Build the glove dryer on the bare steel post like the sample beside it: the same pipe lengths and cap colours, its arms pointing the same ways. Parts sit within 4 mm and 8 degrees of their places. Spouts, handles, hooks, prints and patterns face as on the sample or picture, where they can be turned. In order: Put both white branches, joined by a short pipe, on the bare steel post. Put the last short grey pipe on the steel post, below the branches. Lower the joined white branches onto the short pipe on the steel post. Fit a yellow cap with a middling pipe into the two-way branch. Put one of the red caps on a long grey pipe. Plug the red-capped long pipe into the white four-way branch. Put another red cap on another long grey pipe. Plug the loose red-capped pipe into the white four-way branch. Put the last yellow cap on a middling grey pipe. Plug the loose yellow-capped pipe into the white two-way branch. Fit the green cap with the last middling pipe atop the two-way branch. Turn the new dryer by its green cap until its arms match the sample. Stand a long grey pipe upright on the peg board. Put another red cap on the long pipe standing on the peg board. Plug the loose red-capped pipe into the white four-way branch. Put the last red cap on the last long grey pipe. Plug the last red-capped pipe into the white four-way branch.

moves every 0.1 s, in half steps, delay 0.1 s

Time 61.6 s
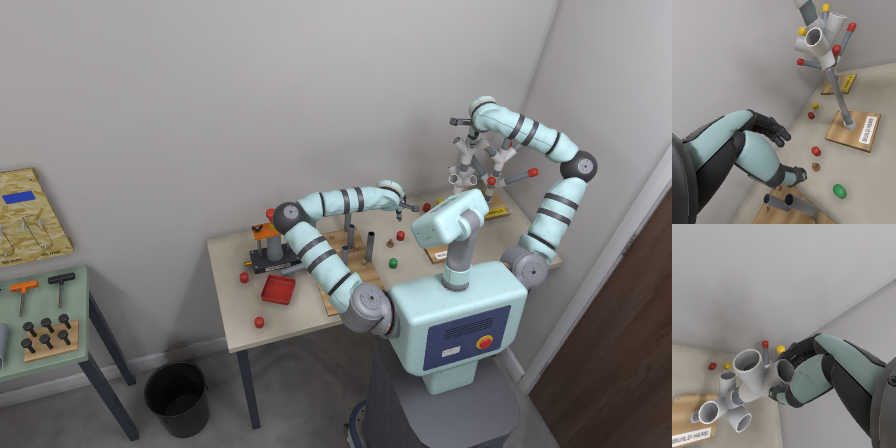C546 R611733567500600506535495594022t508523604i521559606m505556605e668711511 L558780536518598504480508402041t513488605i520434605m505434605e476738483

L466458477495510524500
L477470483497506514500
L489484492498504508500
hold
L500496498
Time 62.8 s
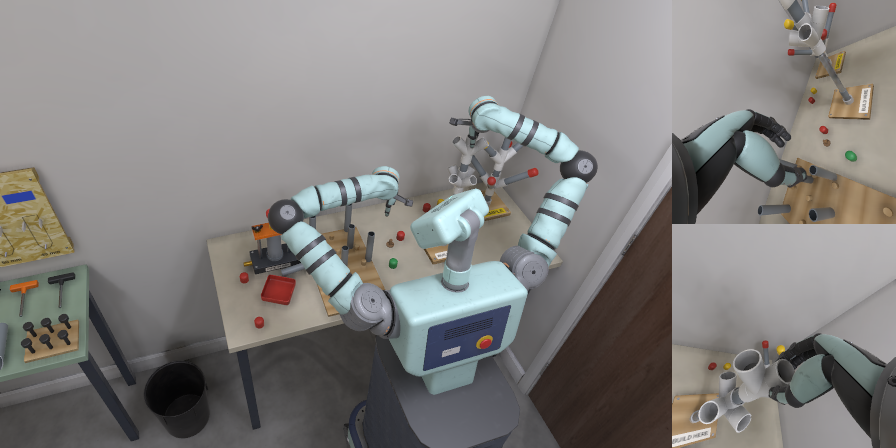C546 R611733567500600506535495594022t508523604i521559606m505556605e668711511 L549771531500600500471500404041t513488605i520434605m505434605e474731477

R500500500t505520494
R500500500
R500502498
R498504498
R498506498
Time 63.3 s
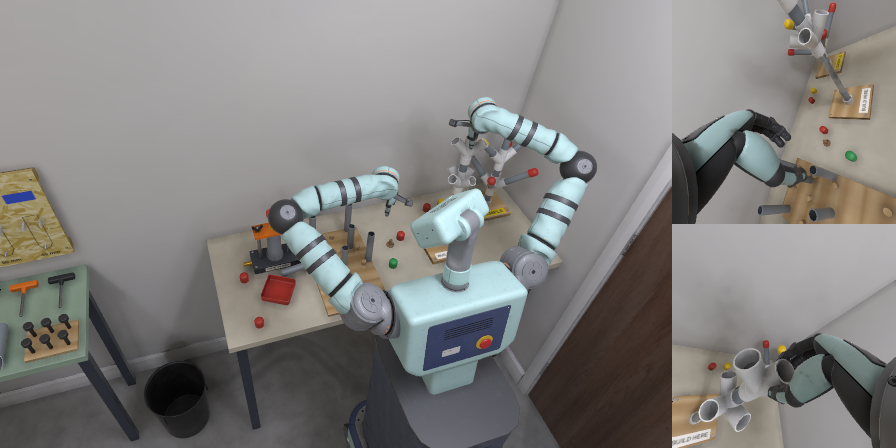C546 R611735568500600506535495594022t509522604i521559606m505556605e669712512 L549771531500600500471500404041t513488605i520434605m505434605e474731477

R499506496
R501506496
R501506496
R501504496
R499500496
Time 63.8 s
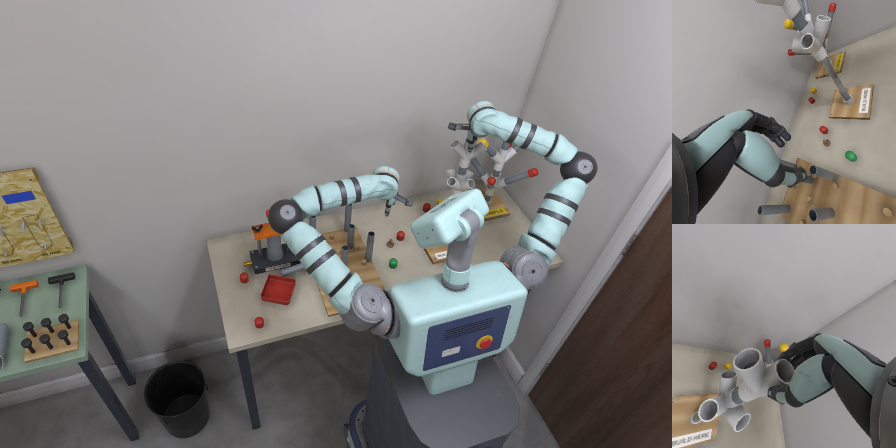C546 R611738568500600506535495594022t509522604i521559606m505556605e669713513 L549771531500600500471500404041t513488605i520434605m505434605e474731477

Rt502520493
hold
hold
R501504496502504500500
R501512496502508500500
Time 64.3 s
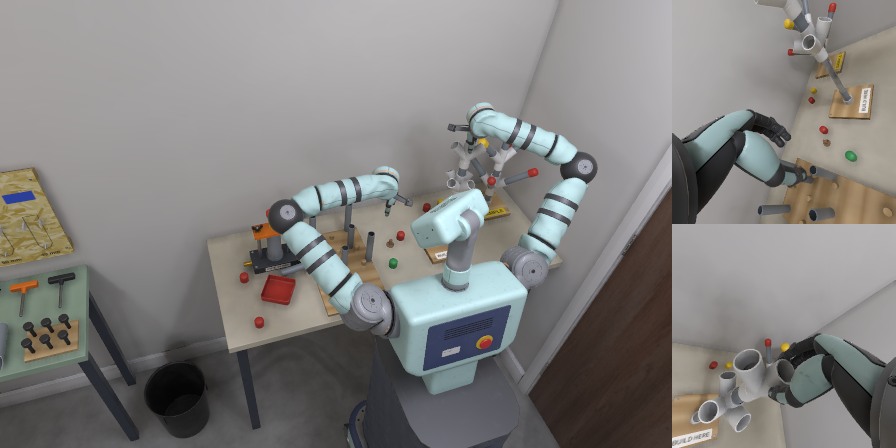C546 R611738568500600506535495594022t508523604i521558606m505556605e669713513 L549771531500600500471500404041t513488605i520434605m505434605e474731477

R500516498500508500500
R498518498500508500500
R499522496500510500500
R499528496500512500500
R499540496500518500500
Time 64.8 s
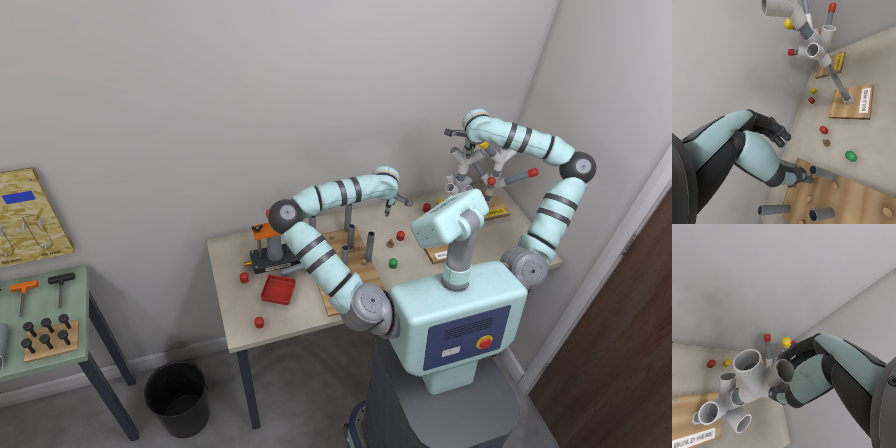C546 R611745568501600506542494591022t508523604i521558606m505556605e669714513 L549771531500600500471500404041t513488605i520434605m505434605e474731477

R501552494500522500500
R501556494500522500500
R499556494500522500500
R499556494500524500500
R501556494500522500500
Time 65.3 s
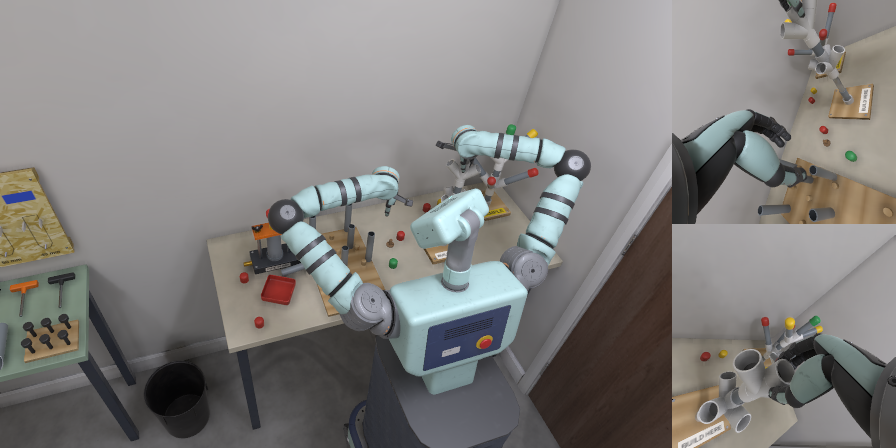C546 R611758568502600506557494582022t508523604i521558606m505556605e666714516 L549771531500600500471500404041t513488605i520434605m505434605e474731477

R501556496500516500500
R501554496500510500500e487518524
R501542496
R500528498
R498510498
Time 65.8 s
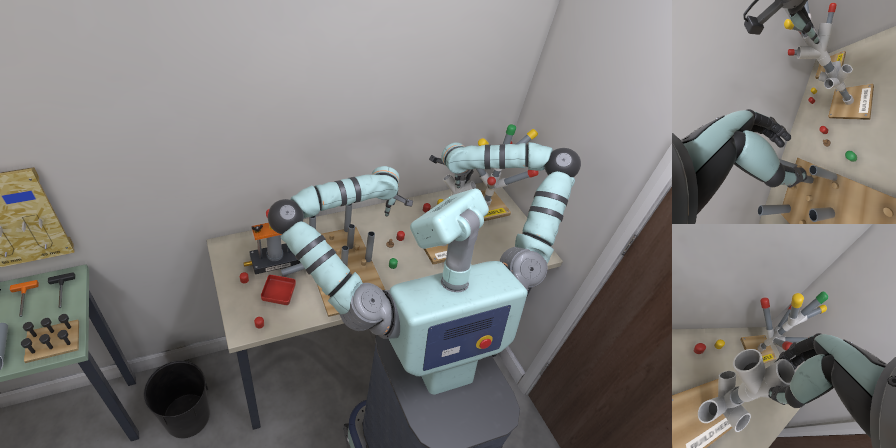C546 R611776567503600505569494572022t508523604i521558606m505556605e662716520 L549771531500600500471500404041t513488605i520434605m505434605e474731477

R499498496
hold
hold
hold
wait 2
R502496498
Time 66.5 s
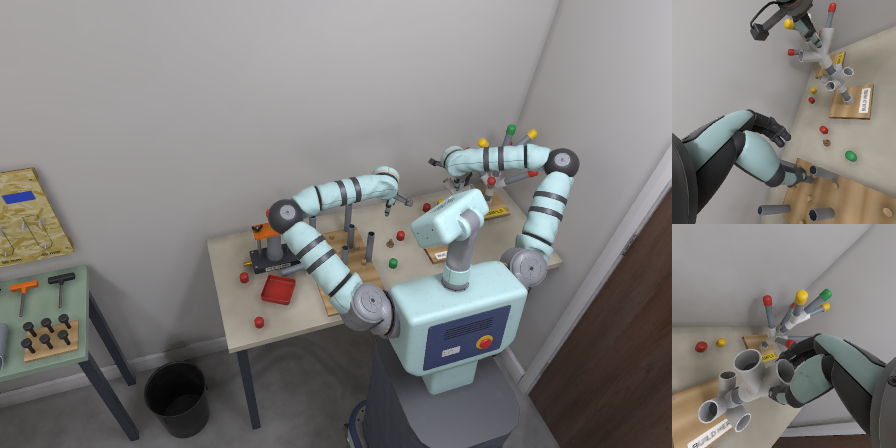C546 R611778567503600505569494572022t508523604i521558606m505556605e662717521 L549771531500600500471500404041t513488605i520434605m505434605e474731477

hold
hold
R500498498
R500504498
R500506498
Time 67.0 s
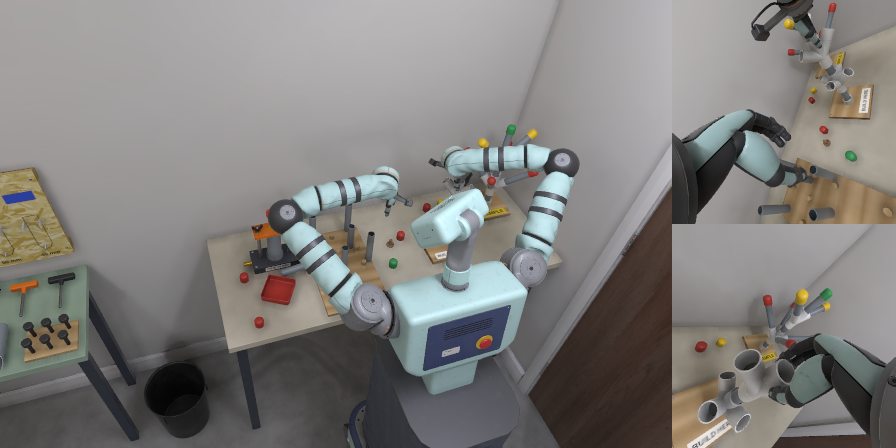C546 R611778567503600505569494572022t508522604i521558606m505556605e662717521 L549771531500600500471500404041t513488605i520434605m505434605e474731477

R500504498
R501502496
hold
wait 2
R500502498t505529490i498485496m500486494
R500506498t506533486i497483494m500483492
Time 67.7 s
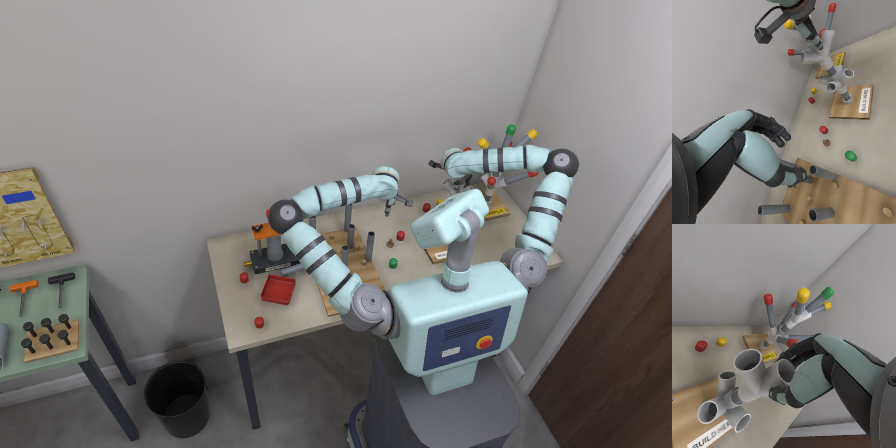C546 R611780567503600506569494572022t508523604i521558605m505556605e662718522 L549771531500600500471500404041t513488605i520434605m505434605e474731477

R500510498t507534485
R500512498
R500516498
R500518498 L500498500
R500518498
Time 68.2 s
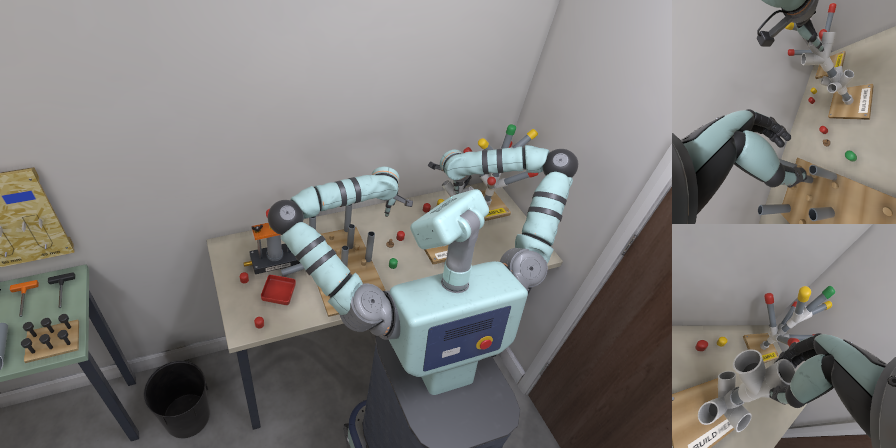C546 R611781567503600506569494573021t507523604i521557605m505556604e661718522 L549771530500600500471500404041t513488605i520434605m505434605e474731477

R502520500
R502520498
R500520498
R500520498
R502520498
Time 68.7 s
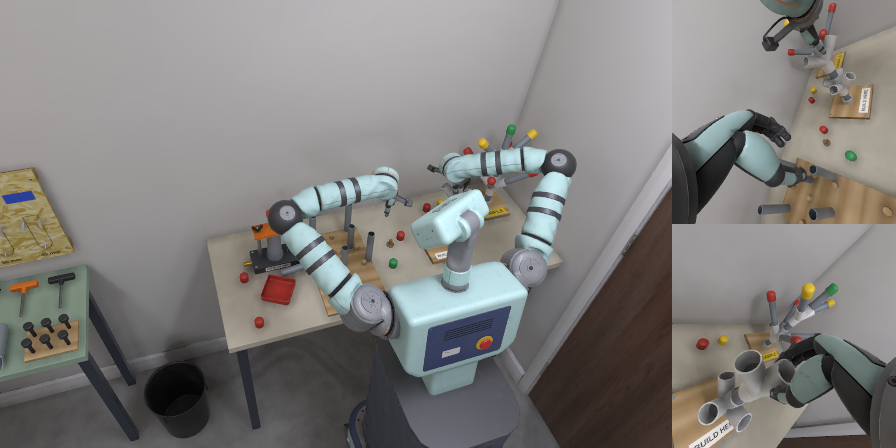C546 R611784567503600506569494572021t507523604i521557605m505556604e661719523 L549771530500600500471500404041t513488605i520434605m505434605e474731477

R502520498
R502520498t510534484i497483494m499484494
R502520498
hold
R502498500
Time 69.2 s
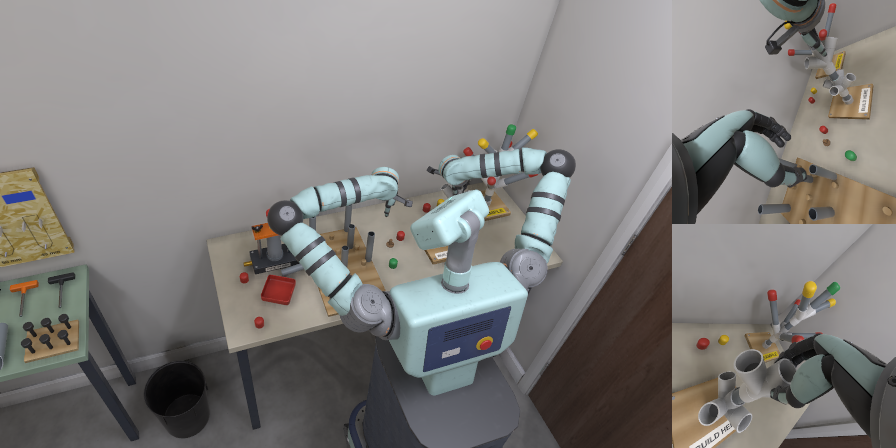C546 R611785567503600507568493573021t506524604i521557605m505557604e661720524 L548771530500600500471500404041t513488605i520434605m505434605e474731477

hold
hold
hold
hold
R500500498500500500500
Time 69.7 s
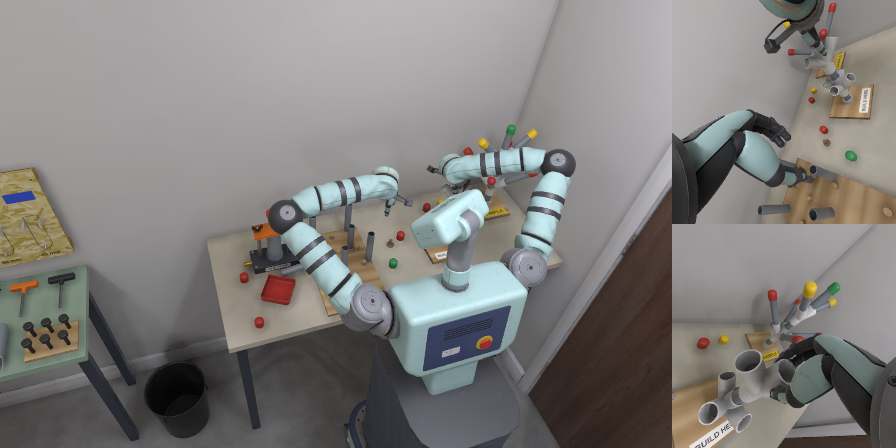C546 R611785567503600506569494573021t507523604i521557605m505556604e661720524 L549771531500600500471500404041t513488605i520434605m505434605e474731477

R501504496t505520494i498490498m500491497 L493496496
Rt500502500i500499500m500499500 L476492489
Rt500499500i500501500m500501500 L453488480
Rt500499500i500501500m500502500 L428482473
R500500498t500499500i500502500m500502500 L409476468
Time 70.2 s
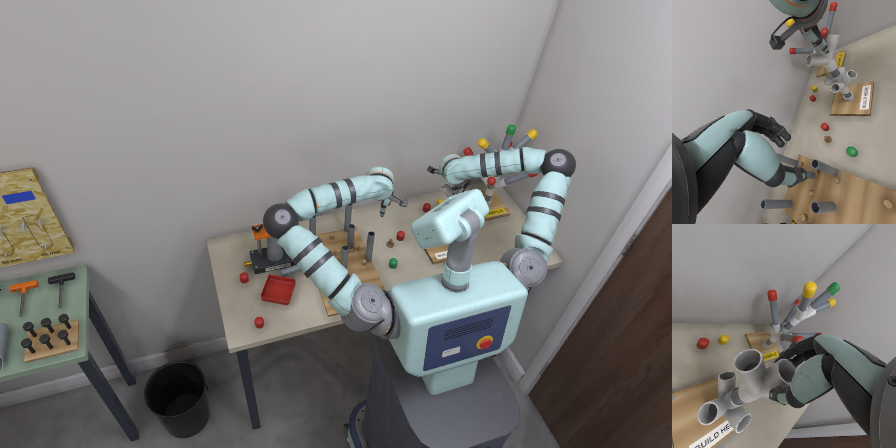C546 R611785567503600506568494573024t506521604i522559605m505557604e661719524 L543770529500600500471500404041t513488605i520434605m505434605e470732472

Rt500498500i500503500m500502500 L401474462500498500500
R501488496t503490500i499508500m500509501 L400474462500492500500
R501472496t505491500 L400474462498482502500
R501460504t505494500i499504500m501506501 L400472462498474502500
R499456514i499500500m501500500 L399472464500470502500
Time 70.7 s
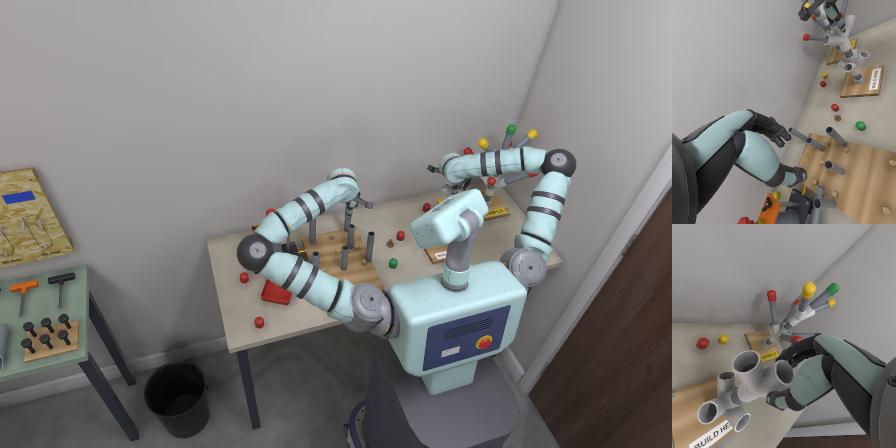C546 R611783567503600506568494573038t509514604i521566605m505565605e661719523 L516764519500600500478500402041t513488605i520434605m505434605e458735447

R495464534t502500500 L399474464500468500500
R491480564m500499500 L399474464500468500500
R489496587 L397474465498470502500
R489508598t501501500 L397474465498470502500
R493526597500492500500 L401474464500470502500
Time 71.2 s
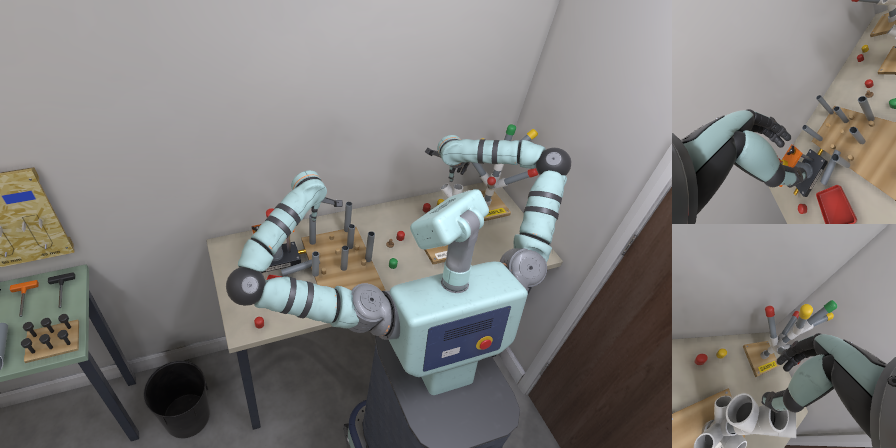C546 R609776581503600505569494573041t512512604i520566605m505566605e657720526 L488757510500600500506500400041t513488605i520434605m505434605e455738426

R503550586500480500500 L407474465500470502500
R513568576500472502500 L420476470500474502500
R521580567500468502500 L445482477500482502500
R523588560500466502500 L470488486500490500500
R522592553500468500500
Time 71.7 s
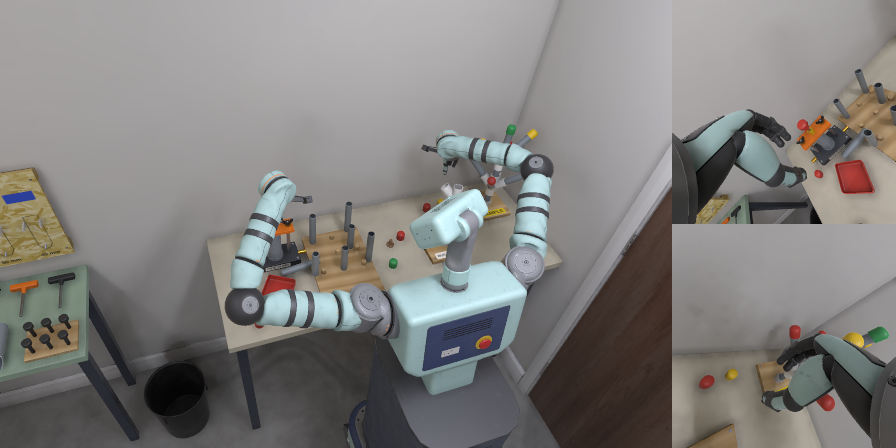C546 R610791604502600503554496584040t513513604i520566605m505566605e654735535 L465752502500600500529500404041t513488605i520434605m505434605e456741415

R521594549500468500500 L500496500500498502500
R520594545500468502500
R518596540500468502500
R518600534500468502500
R515600527500468502500
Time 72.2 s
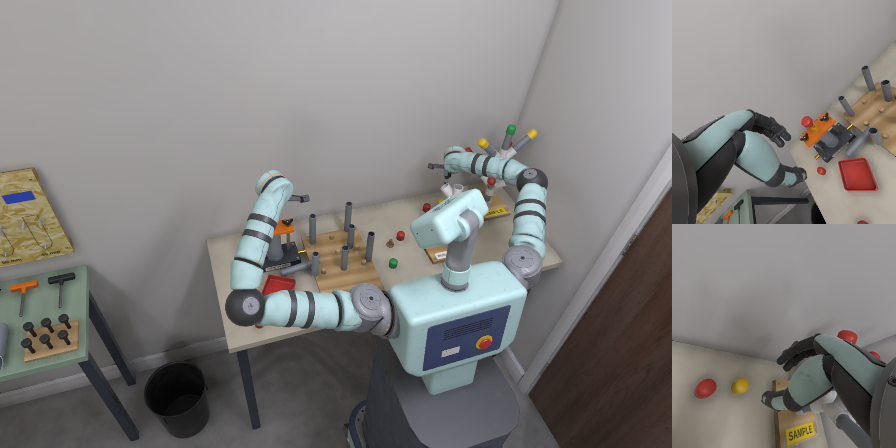C546 R615817617501600501527498596040t513513604i520566605m505566605e657752540 L464751501500600500531500405041t513488605i520434605m505434605e456741414

R510598520498470502500e488562508
R506584511500474502500
R504560503500482502500
R502536498
R500514498502496500500
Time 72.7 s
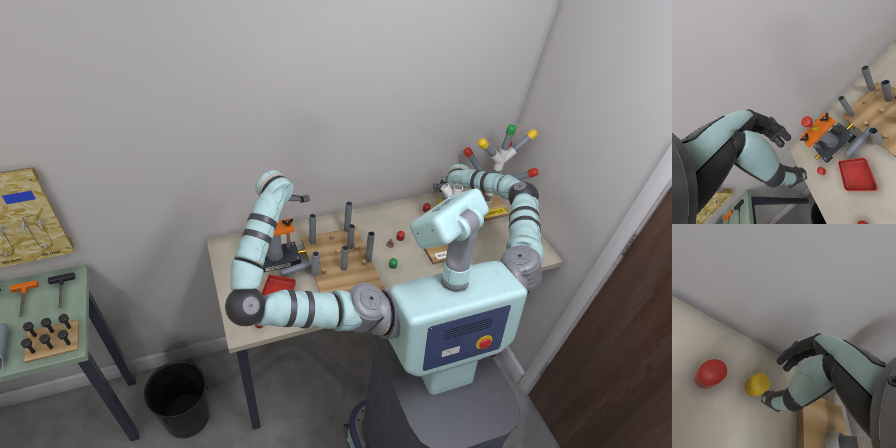C546 R617840623500600499503501600040t513513604i520566605m505566605e656767542 L464751502500600500531500405041t513488605i520434605m505434605e456741414

hold
hold
hold
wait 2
L504498499
hold
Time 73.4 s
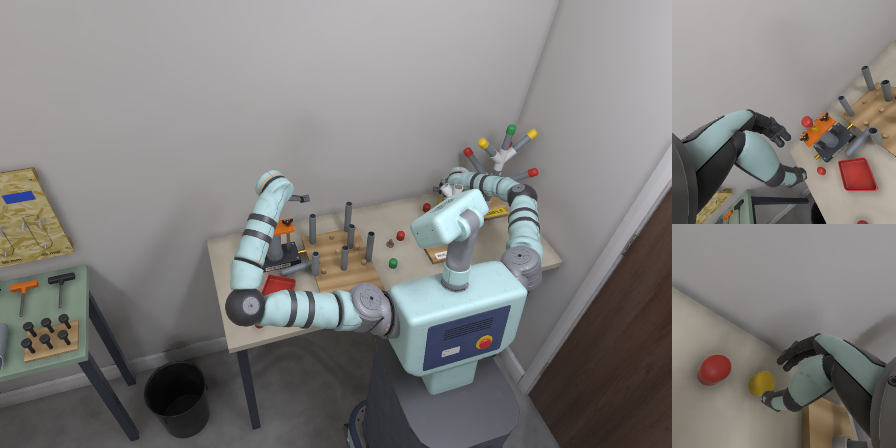C546 R617843623500600500501500600040t513513604i520566605m505566605e656769542 L464751502500600500531500405041t513488605i520434605m505434605e456741414

hold
hold
R502508498
R502518498500500502500
R502526498
R500530498t500503500i500497500m500497500 L502496498
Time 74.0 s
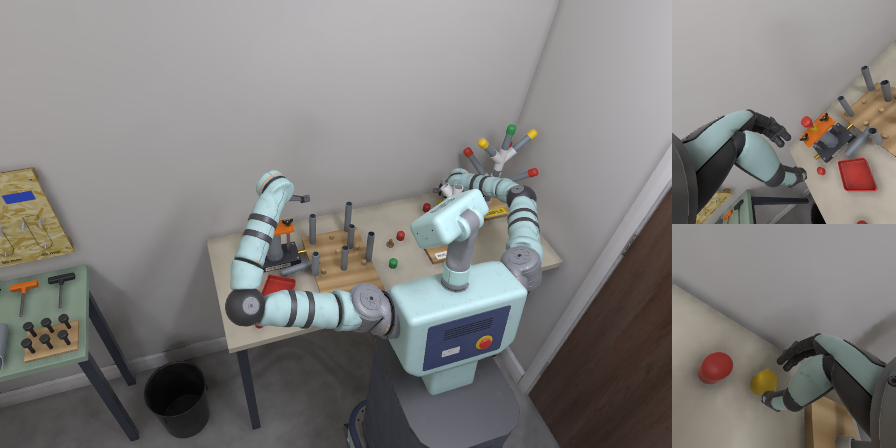C546 R617845623500600500501500600040t513513604i520566605m505566605e655770542 L464751502500600500531500405041t513488605i520434605m505434605e456741415

R500526498i500498500m500498500
R500518498t501510499i500495499m500495499
Rt500501500i500499500m500499500
Rt500507499i500496499m500496499
R502498498t499497501i500501501m500501501
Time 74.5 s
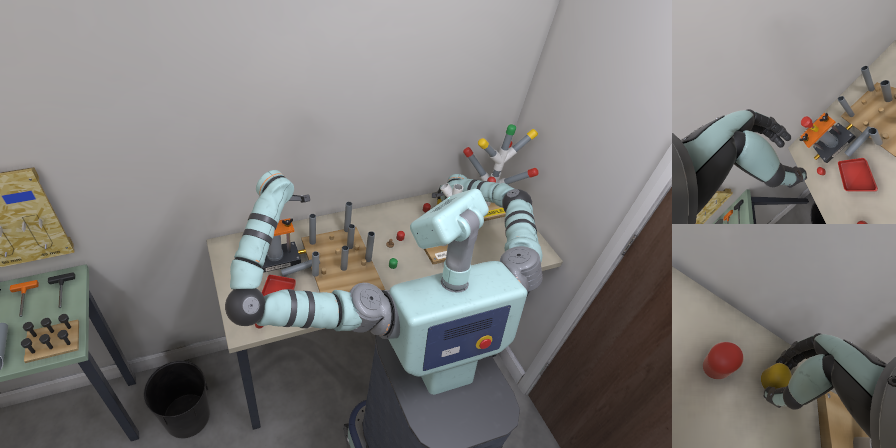C546 R617851623499600500501500600030t513519604i520562605m505562605e653775543 L464751502500600500531500405041t513488605i520434605m505434605e456741415

Rt500503500i500496500m500495500
Rt500502501i500491501
R501496496t500504500i500495500m500495500
Rt500499500i500501500m500495500
Rm500495500
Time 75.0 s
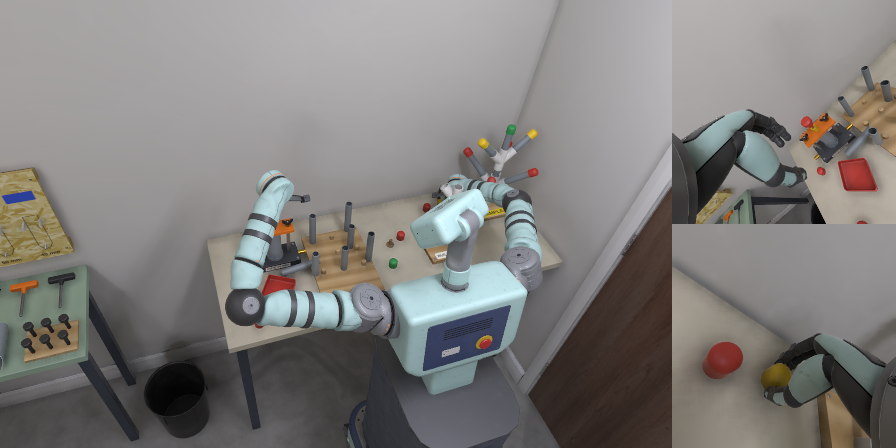C546 R617852623499600500501500600026t513519605i521558606m505558605e653775543 L464751502500600500531500405041t513488605i520434605m505434605e456741415

Rt500504499i499495499m500499499
Rt501513497i499491498m500497498
Rt501515497i499490498m500497498
Rt501512498i499493499
Rt501514497i499492498m500496498
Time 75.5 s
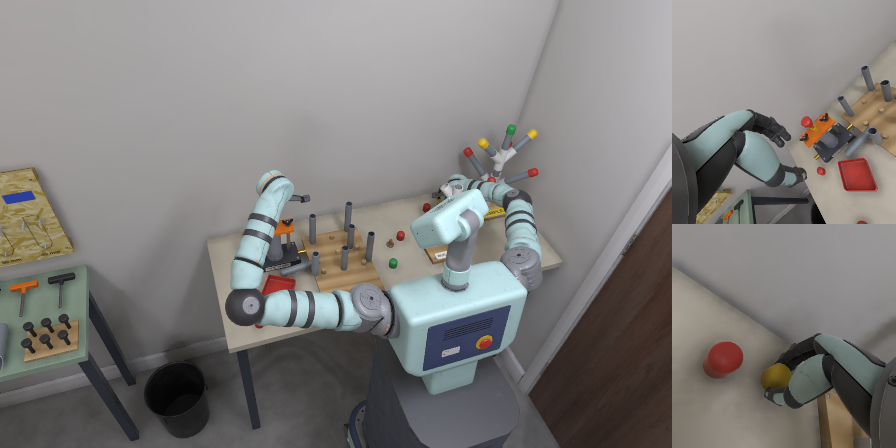C546 R617852623499600500501500600024t512520604i520557605m505556605e653775543 L464751502500600500531500405041t513488605i520434605m505434605e456741415

Rt502515496i499491498m500494498
hold
hold
R500480498
R500460498
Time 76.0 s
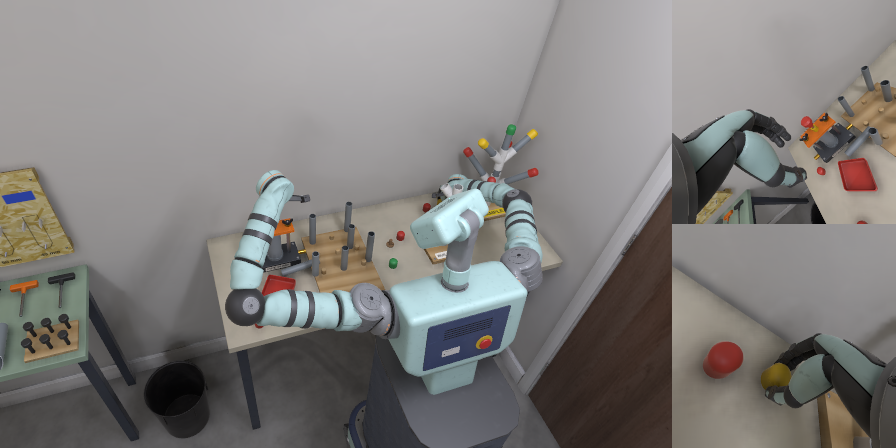C546 R617852623499600500501500600023t512520604i521557606m506556605e653775543 L464751502500600500531500405041t513488605i520434605m505434605e456741415

R499434496
R493414493e511448498
R482404486t502516496i498490497m499494498
R473402482t503518496i498489497m499493498
R458408475t503520494i498488496m499492497
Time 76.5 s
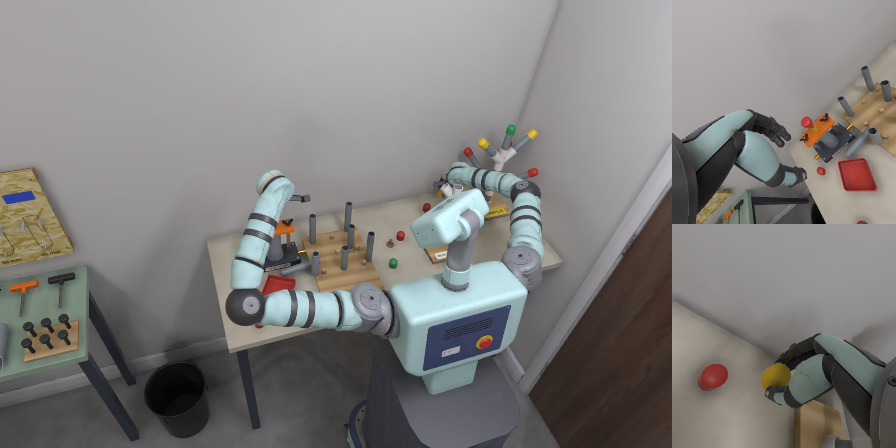C546 R615834622499600500501500600023t512520604i520557606m506556605e657763542 L464751502500600500531500405041t513488605i520434605m505434605e456741415

R445418469t503521494
R434432462i498487496
R425444457500498500500e467466504
R418458453500496500500e456470506
R414472450e450478506
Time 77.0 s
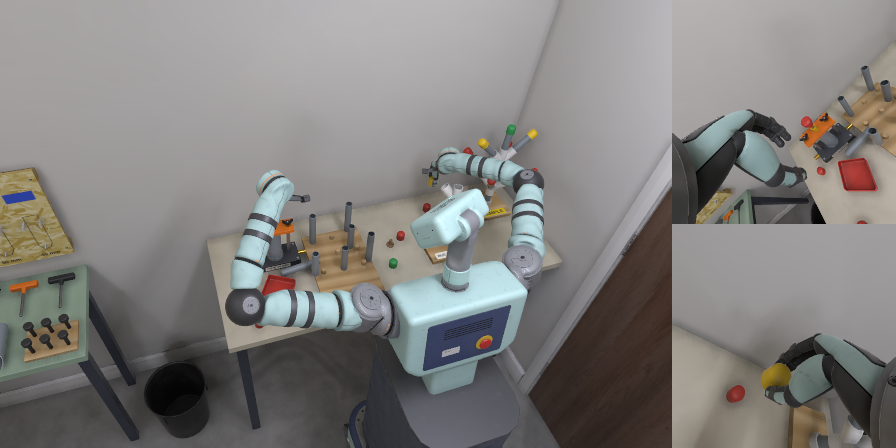C546 R599813613499600500501500600023t512520604i520557605m505555605e654751541 L464751502500600500531500405041t513488605i520434605m505434605e456741415

R412482450500496502500
R412490448500496502500
R413492446498496502500
R413496444498496500500
R416498442500496500500
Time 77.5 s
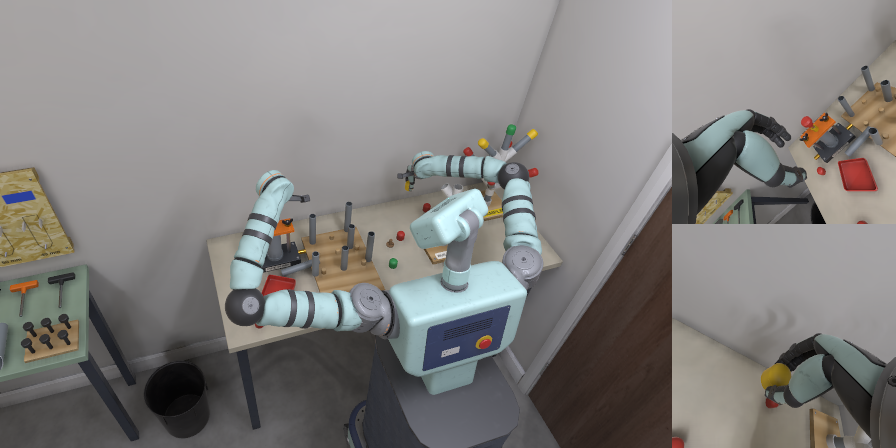C546 R577809601499600500498500600023t512520604i520557605m505555605e641747542 L464751502500600500531500405041t513488605i520434605m505434605e456741415

R418502439500496502500
R419504437500496502500e432494493
R421504437
R421506435500496502500
R423508434
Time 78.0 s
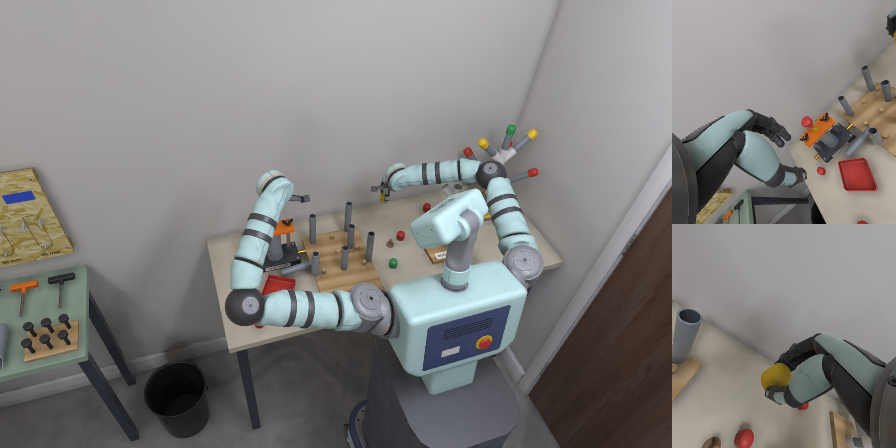C546 R551811583499600500494500600023t512520604i520557605m505555605e623745541 L464751502500600500531500405041t513488605i520434605m505434605e456740415

R423510434500496502500
R425510436
R430512441
R441514448
R462514464
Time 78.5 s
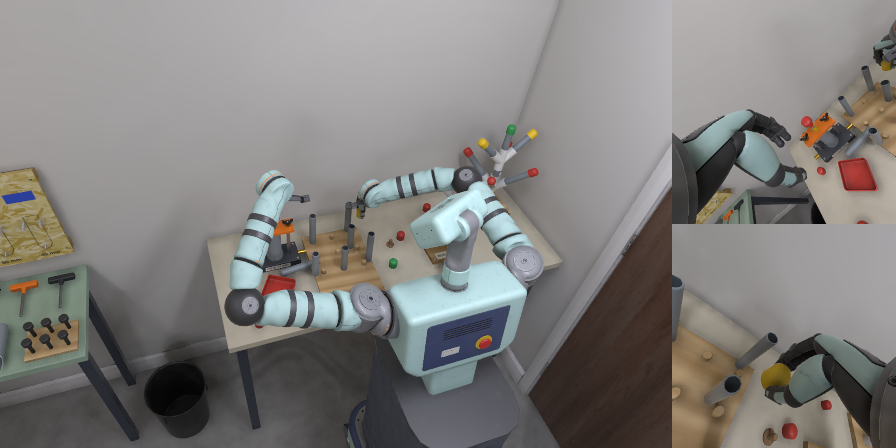C546 R529814566498600499492501600023t512520604i520557605m505555605e604747535 L464751502500600500531500405041t513488605i520434605m505434605e456741415

R483512482502498500500
R495510493
R499506496
hold
hold
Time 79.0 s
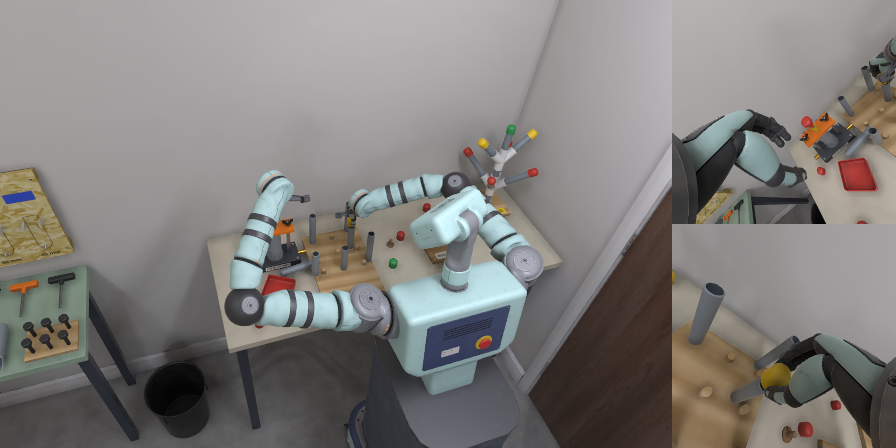C546 R523818561498600500491500600023t512520604i520557605m505555605e598750533 L464751502500600500531500405041t513488605i520434605m505434605e456740415

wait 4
R504496499
hold
R504496499
hold
hold
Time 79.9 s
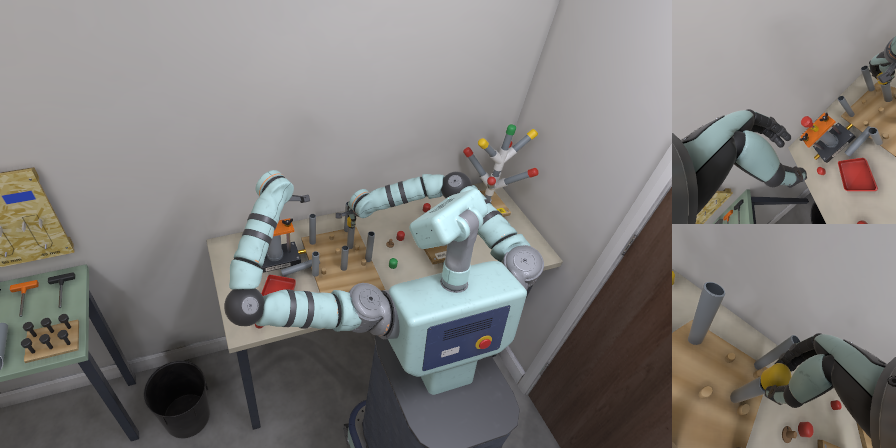C546 R523818561498600500491500600023t512520604i520557605m505555605e598750533 L464751502500600500531500405041t513488605i520434605m505434605e456741415

hold
R504500501
R506504501
R506508499500500502500
R504510499
R504510499
R502512498
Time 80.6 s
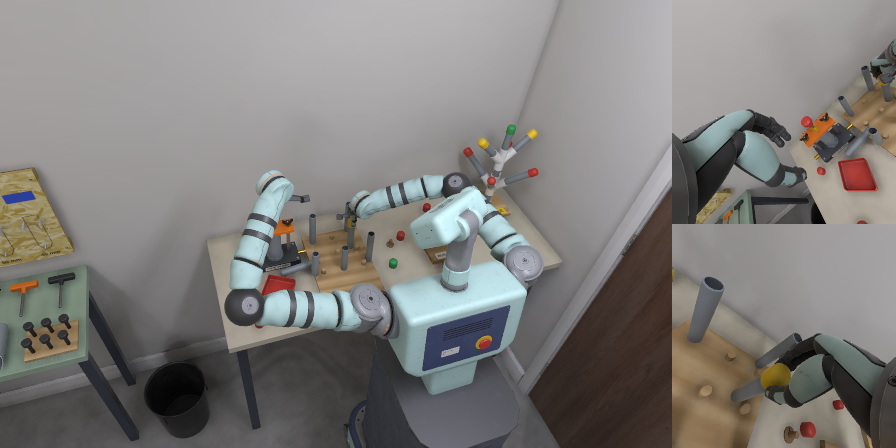C546 R524820562498600500491500600023t512520604i520557605m505555605e598751533 L464751502500600500531500405041t513488605i520434605m505434605e456741415

hold
hold
R504500499
hold
Rt502525491i498485495m500492497
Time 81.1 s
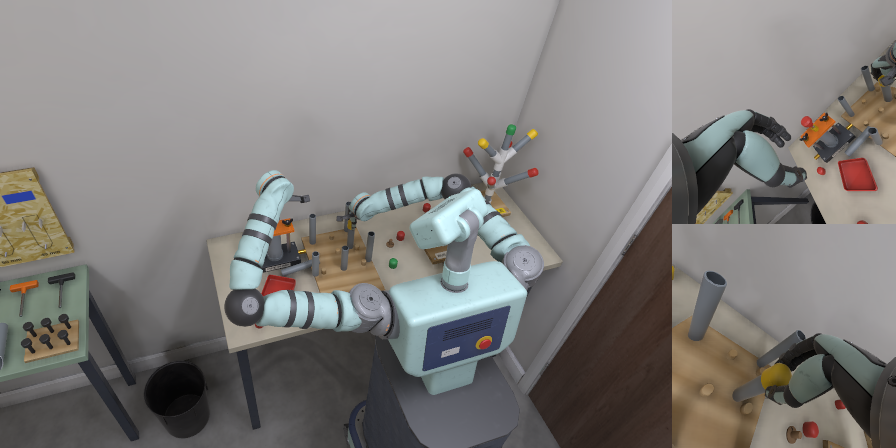C546 R524822561497600500491500600023t512520604i520557605m505555605e598752534 L464751501500600500531500405041t513488605i520434605m505434605e456740415

R502502498t504533486i498481493m500487495
R502506498t504534485i498480493
R502510498t505535484i497479492m499485494
R502514498t505534485
R502514500
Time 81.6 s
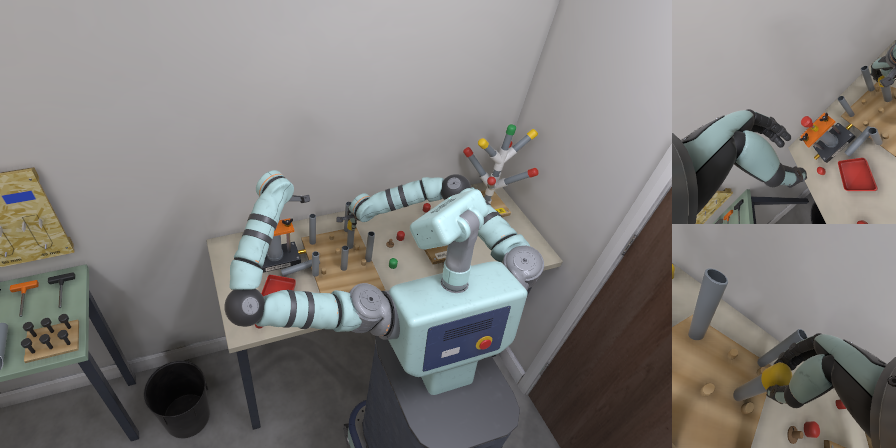C546 R524823561497600500491500600021t511522604i520557605m505556605e598753534 L464751501500600500531500405041t513488605i520434605m505434605e456740415

R504516499
R504518499
R504520499
R504522499
R504522499
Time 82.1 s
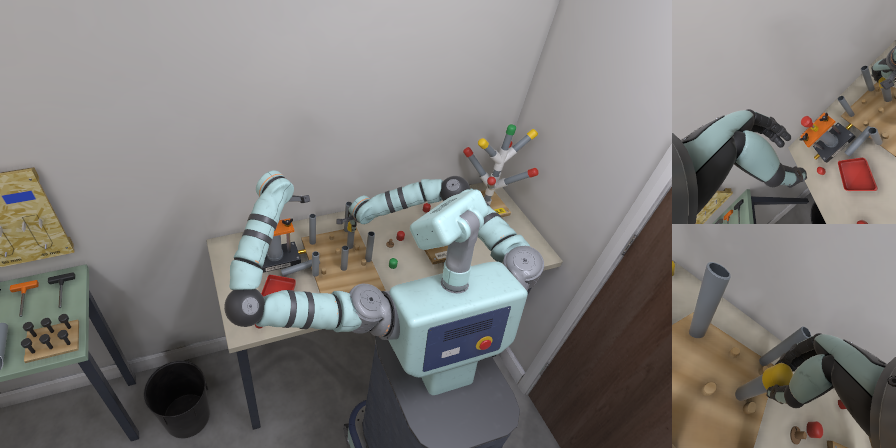C546 R524825561497600500491500600022t511522604i519557605m504555605e598755534 L464751501500600500531500405041t513488605i520434605m505434605e456740415

R502518498
R502516498
hold
Ri499480493m501485493
hold
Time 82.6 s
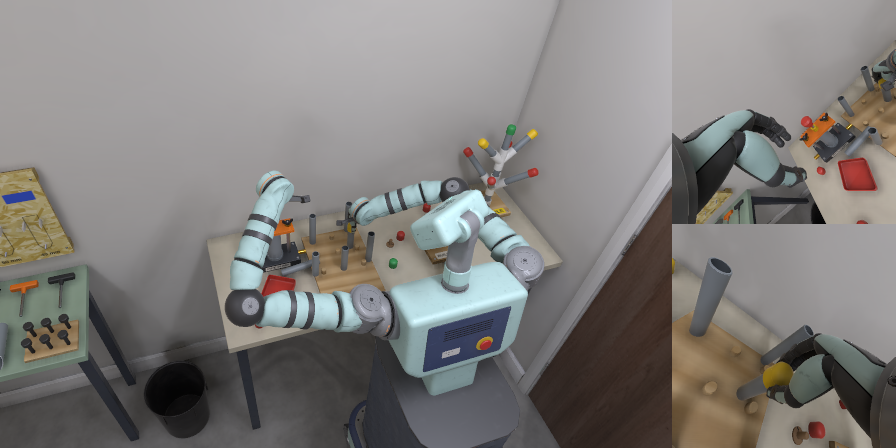C546 R524827561497600500491499600021t511521604i519557605m504554604e597756534 L464751501500600500531500405041t513488605i520434605m505434605e456740415

R504508499t505531487i499482494m500487494
R502500498t504525491i498485496m499490496
R500488498t503520494i497488497m499492498e496492497
R502474498e499480496
R508456500498502498500t504518495m501493498
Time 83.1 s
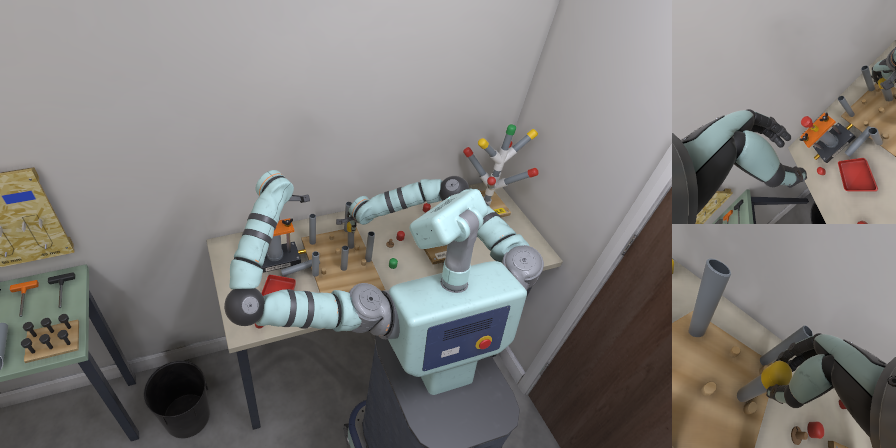C546 R524826562498600500491500600021t511522604i521557606m504554605e597755534 L464751502500600500531500405041t513488605i520434605m505434605e456741415

R516442501497502495500t503514497i498489497m501495498 L505494495500500500500
R529436510496504491500
R547428521493508482500t502515496
R560424528491510476500t502516495 L504498501
R565424531489512471500t503518495i497488497m500494498
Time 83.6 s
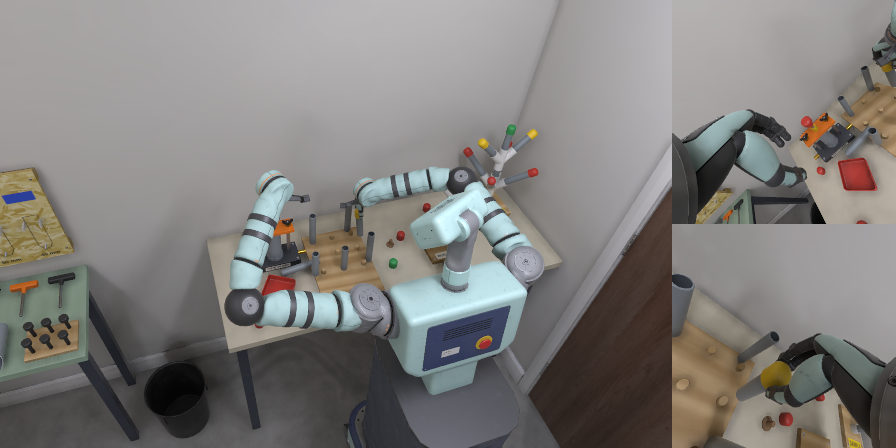C546 R532809565508600495496505600022t511521605i521557606m505554605e601745533 L464751501500600500531500405041t513488605i520434605m505434605e456740415

R567424532489512471500t503520494i497487496m500493497
R569424530489512471500t503521494
R570426528492512470500
R572426529492512470500
R572426527492510470500
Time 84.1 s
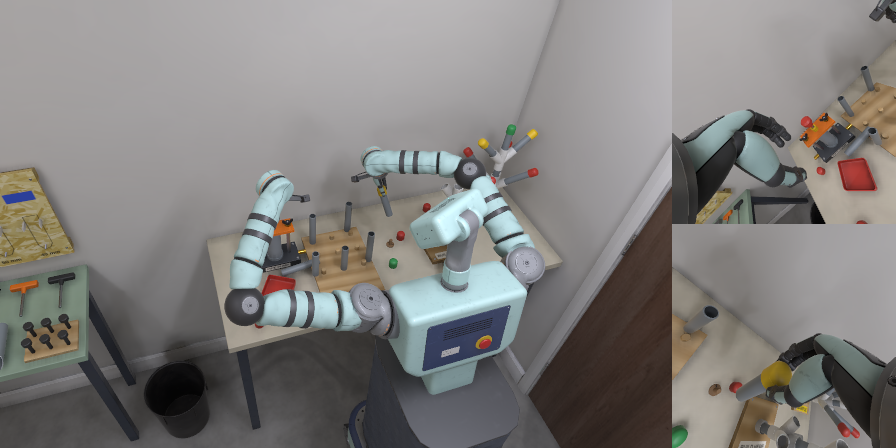C546 R550789573532593484510514599022t511521604i521557606m505554605e605736532 L464751502500600500531500405041t513488605i520434605m505434605e456740415

R573426525494510470500
R575426523494510470500
R575428521494510470500
R574434519496510471500
R570442516497508473500
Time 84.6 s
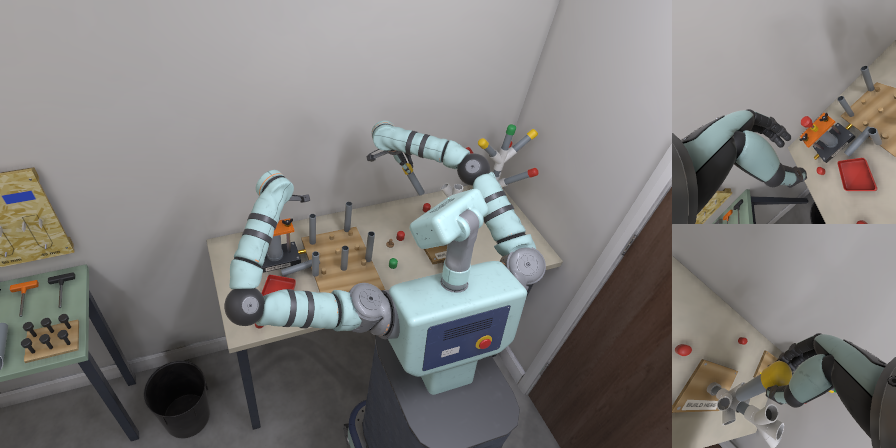C546 R570770580553580474523516596022t511521604i521557606m505554605e606730529 L464751502500600500531500405041t513488605i520434605m505434605e456740415

R559458510498506479500
R542478502
R525494497501500496500t502518494
R517500497t502514496i498490497m500495498
R509500498500500498500
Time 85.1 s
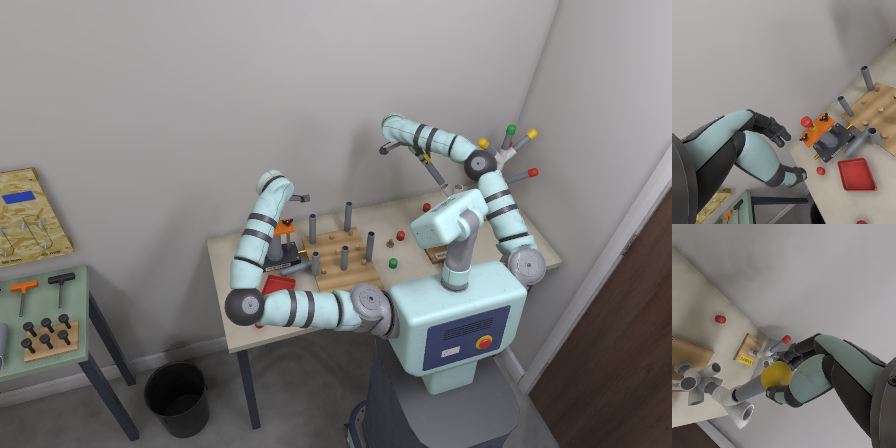C546 R582763581562573471528514595022t511521604i521557606m505554605e609726528 L464751502500600500531500405041t513488605i520434605m505434605e456740415

hold
Rt502515496
hold
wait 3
R505498497
hold
